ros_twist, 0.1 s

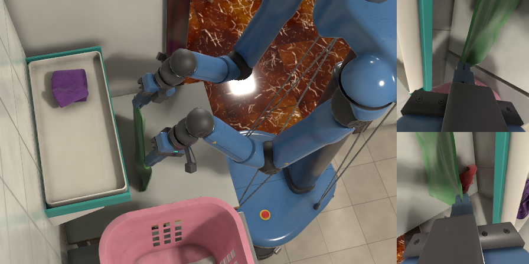R 579 -56 1106, 60 0 -80, 80 0 60, 3. L 580 134 1106, 60 1 -80, -80 -3 -59, 2. Base. Camera 680 728 2514, -16 -41 -90, -97 24 6

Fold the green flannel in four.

right_twist: {linear: {x: -0.158, y: 0.004, z: -0.153}, angular: {x: -0.03, y: 0.23, z: -0.04}}
right_gripper: {position: 0.000}
left_twist: {linear: {x: -0.165, y: 0.005, z: -0.151}, angular: {x: -0.04, y: 0.31, z: 0.01}}
left_gripper: {position: 0.000}
cmd_vel: {linear: {x: 0.000, y: 0.000}, angular: {z: 0.00}}
